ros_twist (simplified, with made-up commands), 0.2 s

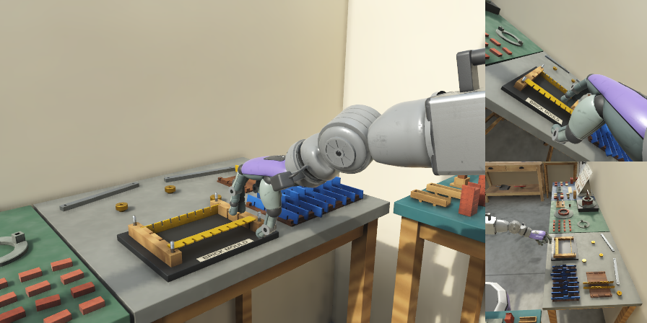R 736 206 75, 33 8 -94, 93 14 33, 46, tips 15 15 122, 24 76 123, 6 76 123, -8 31 78, -18 32 70. Base. Camera 218 519 337, 83 -49 -27, -51 -86 -1

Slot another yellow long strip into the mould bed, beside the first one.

twist: {linear: {x: 0.041, y: 0.021, z: -0.001}, angular: {x: 0.04, y: -0.46, z: 0.00}}
gripper: {position: 0.033}
thumb: {thumb_x: 0.000, thumb_y: 0.023, thumb_z: 0.000}
index: {index_x: 0.000, index_y: -0.020, index_z: 0.000}
middle: {middle_x: 0.000, middle_y: -0.017, middle_z: 0.000}
ring: {ring_x: 0.000, ring_y: 0.000, ring_z: 0.000}
little: {little_x: 0.000, little_y: 0.000, little_z: 0.000}
cmd_vel: {linear: {x: 0.000, y: 0.000}, angular: {z: 0.00}}
